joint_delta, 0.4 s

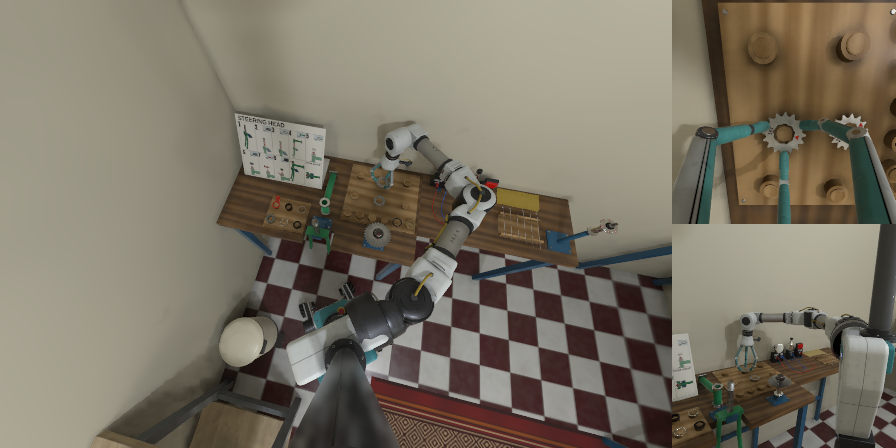R joints 87 69 -90 73 -91 82 71, 568 -493 801, 0 0 -100, -40 92 0, 52, tips 0 -32 199, 29 16 199, -27 16 199. Torso joints 283. Base. Camera 109 -34 1782, 33 -14 -93, -41 -91 0

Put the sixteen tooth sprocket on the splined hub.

R549516523532498572490485t500507499i491495498m509494498 B500500500
